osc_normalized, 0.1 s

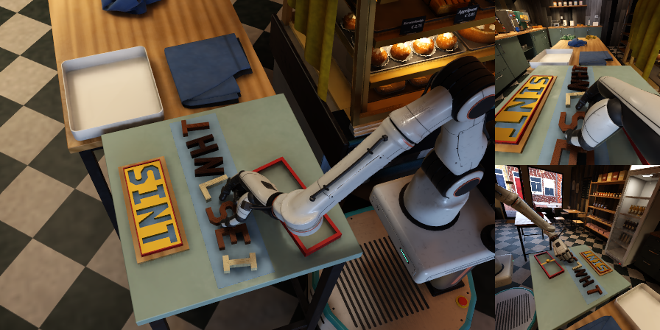R 628 -133 892, 56 -14 -81, -23 -97 1, 36, tips 22 27 177, 21 106 178, 9 62 105, -14 57 93, -31 56 84. Base. Camera 783 479 1995, -19 -54 -82, -95 31 2

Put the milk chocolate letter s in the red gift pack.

[0.000, 0.000, 0.000, 0.000, 0.000, 0.000, 0.46, 0.000, 0.000, 0.000, 0.000, 0.000, 0.000, 0.000, 0.000, 0.000, 0.000, 0.000, 0.000, 0.000, 0.000, 0.000, 0.000, 0.000, 0.000]
